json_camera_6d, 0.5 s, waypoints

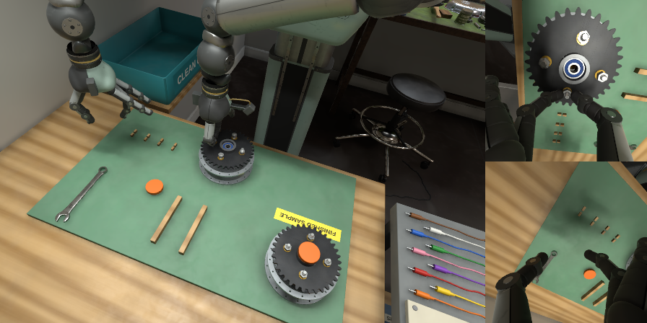R -340 -116 688, -10 64 76, 93 -21 29, 58, tips 0 -39 145, 23 103 129, 0 37 146, -23 101 131. L -77 -65 739, -10 65 76, -24 72 -65, 10, tips 0 16 144, 23 -100 131, 0 -11 145, -23 -99 133. Base. Camera 626, 10 -64 -76
{"right": {"position": [-0.340, -0.116, 0.688], "rotation": [-0.344, -0.740, 0.579, 0.934, -0.205, 0.292], "gripper": 0.058, "thumb": [0.000, -0.039, 0.145], "index": [0.023, 0.103, 0.129], "middle": [0.000, 0.037, 0.146], "ring": [-0.023, 0.101, 0.131]}, "left": {"position": [-0.077, -0.065, 0.739], "rotation": [0.966, 0.245, -0.083, -0.239, 0.724, -0.647], "gripper": 0.010, "thumb": [0.000, 0.016, 0.144], "index": [0.023, -0.100, 0.131], "middle": [0.000, -0.011, 0.145], "ring": [-0.023, -0.099, 0.133]}, "base": [0.000, 0.000, 0.000]}

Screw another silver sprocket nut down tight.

{"right": {"position": [-0.340, -0.116, 0.688], "rotation": [-0.344, -0.740, 0.578, 0.934, -0.205, 0.293], "gripper": 0.058, "thumb": [0.000, -0.038, 0.145], "index": [0.023, 0.103, 0.129], "middle": [0.000, 0.037, 0.146], "ring": [-0.023, 0.103, 0.129]}, "left": {"position": [-0.077, -0.064, 0.739], "rotation": [0.973, 0.223, -0.065, -0.211, 0.731, -0.649], "gripper": 0.000, "thumb": [0.000, -0.005, 0.133], "index": [0.023, -0.095, 0.135], "middle": [0.000, 0.019, 0.127], "ring": [-0.023, -0.095, 0.136]}, "base": [0.000, 0.000, 0.000]}
